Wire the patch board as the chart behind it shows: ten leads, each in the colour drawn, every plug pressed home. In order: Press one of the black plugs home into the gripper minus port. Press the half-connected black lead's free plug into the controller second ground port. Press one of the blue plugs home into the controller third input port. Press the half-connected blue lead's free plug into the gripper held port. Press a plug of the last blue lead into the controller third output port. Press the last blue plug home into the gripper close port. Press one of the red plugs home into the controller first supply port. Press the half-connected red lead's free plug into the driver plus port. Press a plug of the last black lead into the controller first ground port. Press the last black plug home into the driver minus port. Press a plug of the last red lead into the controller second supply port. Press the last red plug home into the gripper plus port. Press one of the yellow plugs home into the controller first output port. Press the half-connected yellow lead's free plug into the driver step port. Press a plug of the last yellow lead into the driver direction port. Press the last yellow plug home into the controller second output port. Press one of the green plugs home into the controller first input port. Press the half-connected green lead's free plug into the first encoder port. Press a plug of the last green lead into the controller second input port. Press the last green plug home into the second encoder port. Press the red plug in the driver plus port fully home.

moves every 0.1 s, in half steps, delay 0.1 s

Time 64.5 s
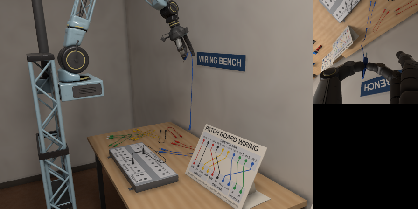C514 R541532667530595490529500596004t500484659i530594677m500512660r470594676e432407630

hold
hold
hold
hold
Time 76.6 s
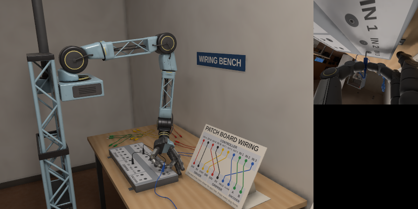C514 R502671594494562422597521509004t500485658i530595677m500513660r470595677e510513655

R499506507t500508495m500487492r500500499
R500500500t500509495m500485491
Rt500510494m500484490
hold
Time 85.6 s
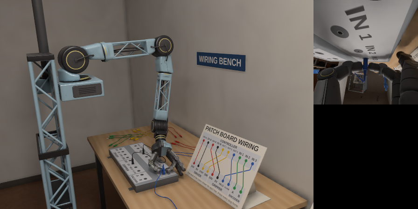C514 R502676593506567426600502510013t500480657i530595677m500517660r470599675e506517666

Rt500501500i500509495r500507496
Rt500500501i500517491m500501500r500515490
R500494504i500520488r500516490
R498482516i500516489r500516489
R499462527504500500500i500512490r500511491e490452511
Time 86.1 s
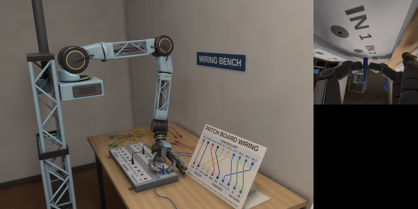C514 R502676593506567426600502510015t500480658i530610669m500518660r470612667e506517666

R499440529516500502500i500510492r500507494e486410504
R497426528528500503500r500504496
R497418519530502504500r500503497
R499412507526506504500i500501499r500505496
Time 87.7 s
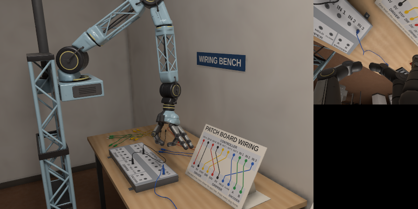C514 R506634579487596476584498446015t500479658i530625657m500518660r470623659e497454606

R510492439517554479500e470484385
R507494436516556478500e465488389
R508496433515558474500e461490390
R509498431511560471500
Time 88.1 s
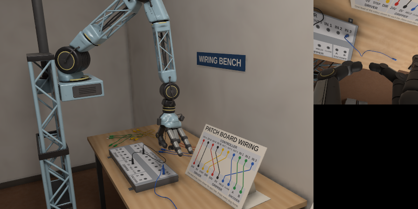C514 R508632566495599491556496418015t500479658i530625657m500518660r470623659e491451583

R510498428508562468500
R508500429505564467500
R507502430501566467500
R509504431496566467500
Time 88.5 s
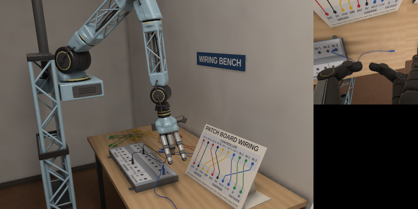C514 R510632551514599495513493401015t500479658i530625657m500518660r470623659e482450563

R510506432492566466500
R511508434486566469500
R511508434483566470500
R514510437479564472500e553542536
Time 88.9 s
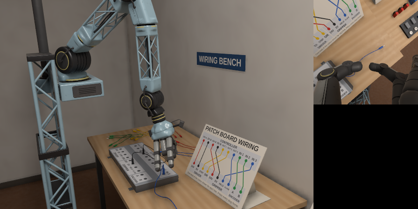C514 R512633536530593479464491407015t500479658i530625657m500518660r470623659e481454556

R512514438474564474500e566554552
R515516439472562480500e573560567
R515518439471560484500e572566576
R517536443472554486500e566586548
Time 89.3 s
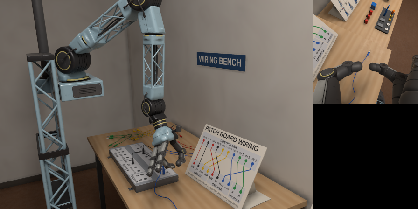C514 R515635521529582451424489436015t500479658i530625657m500518660r470623659e492464563

R516566447474548491500e560608518
R511594456481536495500e551626491
R508614473486522497500e541632484
R503620488490512498500e536636487
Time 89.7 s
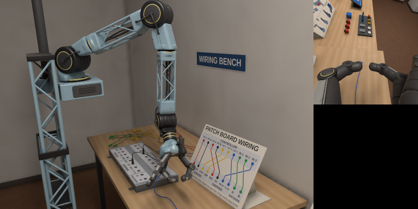C514 R518650508513570430406486469015t500479658i530625657m500518660r470623659e505490565

R502620495495506498500
R504610498497502499500
R502592499
R503568503
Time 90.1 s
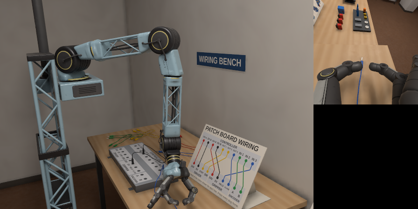C514 R518671506509568427404486475015t500479658i530625657m500518660r470623659e509510564

R502544504
R502526504
hold
hold
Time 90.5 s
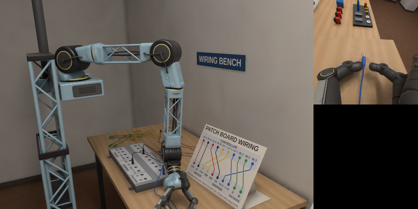C514 R518682506510567427404486474015t500479658i530625657m500518660r470623659e510520564

hold
hold
hold
R499500498
R501500493
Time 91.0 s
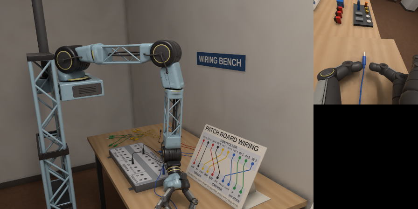C514 R518682506510568427404486474015t500479658i530625657m500518660r470623659e510521563

R502502490
R504502489
R504504489500498500500
R502504490
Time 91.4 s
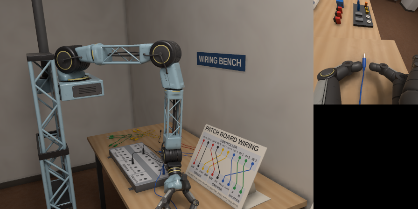C514 R519682504510568427405486474015t500479658i530625657m500518660r470623659e509521563

R501506493
R500508496
R499512498
R500512500
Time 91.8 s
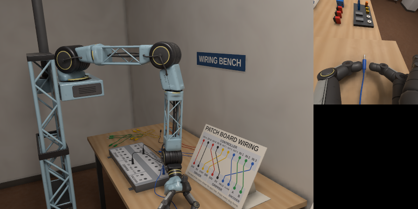C514 R519684502510568427405486473015t500479658i530625657m500518660r470623659e509523562

R502510499
R502510499
R500512500
R498512501
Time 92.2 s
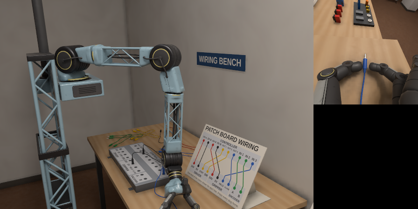C514 R519686502511568427405486473015t500479658i530625657m500518660r470623659e509525562

R499512503
R500500500
R498498501
hold
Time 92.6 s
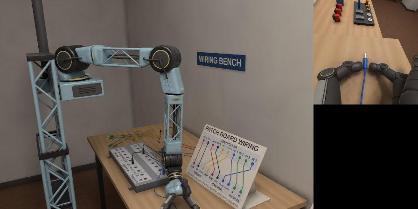C514 R519687502511568427405486473015t500480658i530625657m500518660r470623659e509526562

hold
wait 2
R501502502t500501500r500502498
R501504502t500503500m500496500
Rt500505500
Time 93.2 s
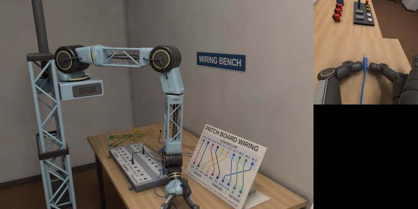C514 R519687502511567427405486473015t500480658i530625657m500518660r470622659e509526562

R498504501m500496500
Rt500504500m500496500
Rt500503500m500496500
Rt500503500m500496500
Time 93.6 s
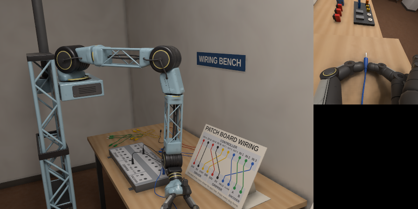C514 R519687502511568427405486473005t500485658i530625657m500513660r470622660e509526562

Rt500500499m500497498
Rt500505497i500494505m500490494r500499500
Rt500509494i500493506m500484490r500496504
Rt500510494i500492506m500482489r500493506
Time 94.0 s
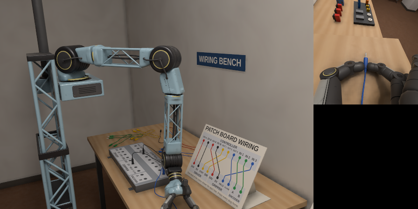C514 R519688502511568427405486473005t500485657i530622659m500513660r470620661e509526562

Rt500511494i500492506m500481489r500492506
R500496500i500492506r500491506
R500486500i500492505r500492506
R500472500i500492505r500492506
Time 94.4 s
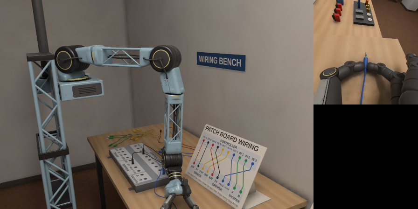C514 R519687502510568427405485473004t500485658i530612667m500512660r470614665e509526562

R500460500t500512493i500492505r500492505
R502454499t500509495i500492505m500486492r500494504
R500460500t500505497i500492505m500491495
R499476498i500492504r500496502
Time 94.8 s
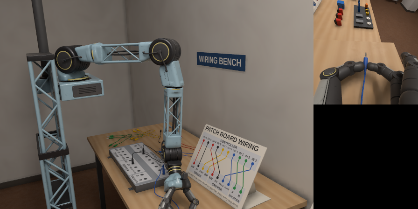C514 R519679503511568427405486473004t500485658i530603673m500512660r470606671e509519562

Rr500498501
R500498500r500498501
Ri500497501r500497501
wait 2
R502480499t500507496i500501500m500488493r500496502
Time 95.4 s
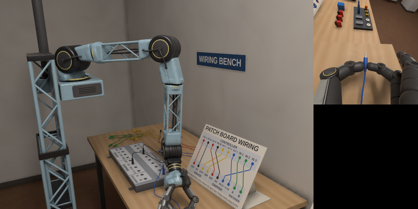C514 R519677503511568427405486473004t500484658i530595676m500512660r470600674e509516562

R500458500t500508495i500501500m500487492r500496502
R499426503t500509495m500486491
R496404506503500501500t500508495i500499500m500487492r500497501
R497384508505502502500t500509495m500486491
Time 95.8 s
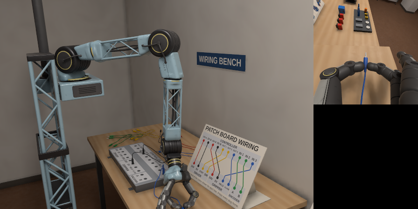C514 R519668503511568427405486473004t500485658i530595676m500512660r470597676e508507563

R494380511507502501500t500511493m500482488
R486388528512504503500t500513492m500479486e479374557
R476402545520506506500t500515490m500476483e487382595
R466426573529510507500t500517489m500474481e476390580
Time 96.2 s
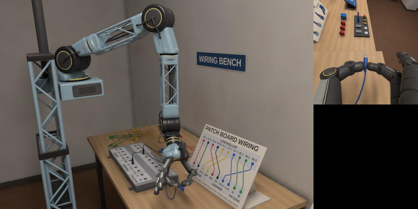C514 R517645506510572431405487473004t500485658i530594676m500512660r470595676e503481568

R454452594539512509500e463404545
R442474603545512509500t500518489m500473481e463420529
R442484608548512510500t500518488e470436537
R455490592538510507500e485460541
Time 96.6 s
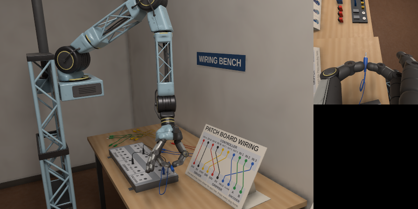C514 R508633525502587451403489476004t500485658i530594676m500512660r470595676e497461579

R472494560526506504500
R479500537519504505500
R480504528515502504500e523510577
R484500533514502503500e523514584
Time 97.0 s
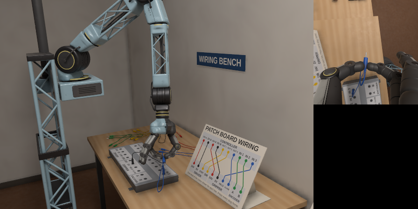C514 R501632539497595470403491479004t500485659i530594676m500512660r470595676e495454587

R479498533514502503500t500516489i500499501m500475483r500499500e519514574
R484498529514502503500t500515491m500478486e513510555
R474500546519504505500t500512492i500497501m500482489r500497501e505504537
R456498580533508505500t500509494m500486492e496494517
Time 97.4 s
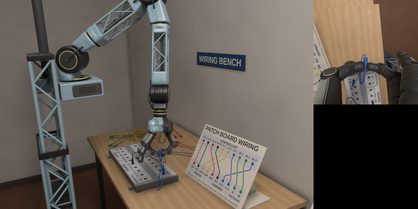C514 R498632546496598480403492479004t500485659i530594677m500512660r470594676e498456600

R443498605544508505500t500510493i500499500m500485491r500500501e492488492
R441500611548508505500t500512492i500502499m500482489r500501500
R441504611550508505500t500513491i500503499m500480487r500502499
R441508611551508506500t500515490m500477485
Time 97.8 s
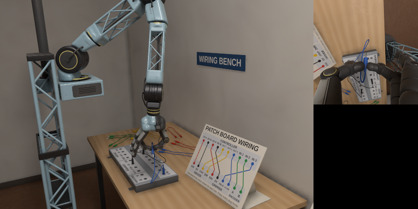C514 R487631570492599511402494483004t500485659i530592677m500512660r470593677e496454597

R441510611551508506500t500517489m500475483
R440514613552508504500t500518488m500473481
R442516612551508502500
R441522611551508502500t500518487e524584413
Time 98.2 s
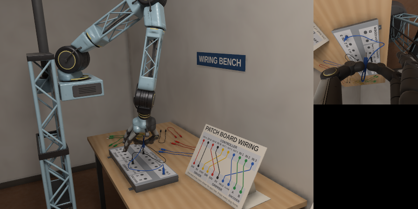C514 R476633591491591541401496486004t500485659i530594676m500512661r470594676e498459587

R449536598546506502500e530606419
R460556578538504501500e534624427
R469572559527504501500
R479588537517502499500
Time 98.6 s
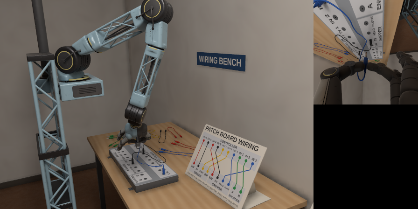C514 R465642614492573568401498490004t500485659i530594676m500512660r470594676e505486569

R486594523511502500500
R494586511
R497568503502500499500
R498546501
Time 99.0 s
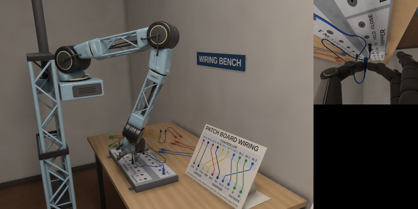C514 R463659618493568573400499491004t500485659i530594676m500512660r470594676e508504563

R498528501
R500512500t500517488m500475483
Rt500514491i500497501m500479487r500497501
R500500500t500510493i500495502m500484491r500495502
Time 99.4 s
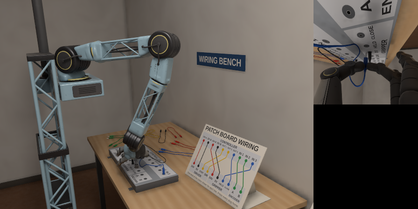C514 R463666618493567574400499491004t500485659i530594676m500512660r470594676e508512562

Rt500509494i500497501m500486492r500497501
Ri500501500r500501500
hold
hold
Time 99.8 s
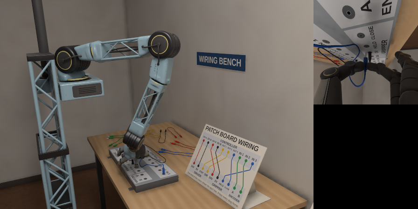C514 R463666618493568573400500491004t500485659i530593677m500512661r470593677e508512562

hold
R498504496499500498500i500501499r500501499
R498508494
R499508494501500497500
R500508496501500497500
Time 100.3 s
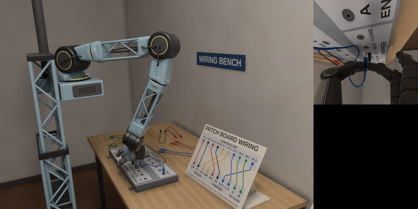C514 R463667617493568573400500491004t500485659i530594676m500512661r470593676e508512561

R498510496
R499510498
R499510498
R500510500
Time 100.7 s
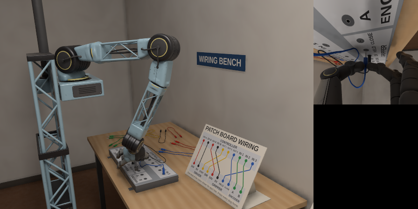C514 R463669617494568574400501491004t500485659i530594676m500512661r470594676e508515560

R500510500e500512500
R500510500e500512500
R500510500e500512500
R500506500e501508502
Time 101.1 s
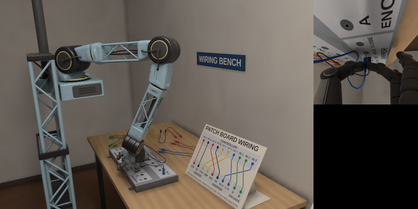C514 R463671617494568574400502491004t500485659i530594676m500512661r470594676e508517560

Re500502500
R500502500499500498500
hold
Rt500511493m500484491r500501500
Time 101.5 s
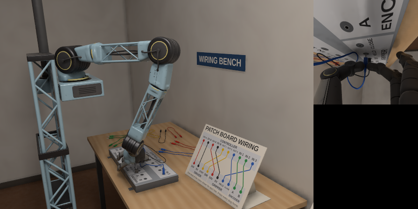C514 R463671617494568573400502491004t500485659i530594676m500512661r470594676e508518559

Rt500513492m500481489
Rt500510493i500499501m500484491r500499501
R500506500t500512492i500500501m500481489r500499501
R500508500t500514490m500479486
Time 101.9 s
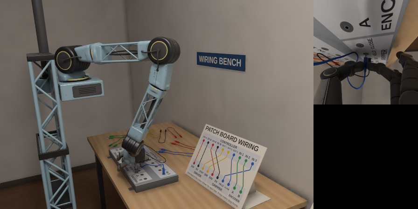C514 R463672617495568573400502491004t500485659i530594676m500512661r470594676e508518559

R500510500t500516489m500476484
Rt500508495m500487493
Rt500499500m500499500
R501500502m500501500
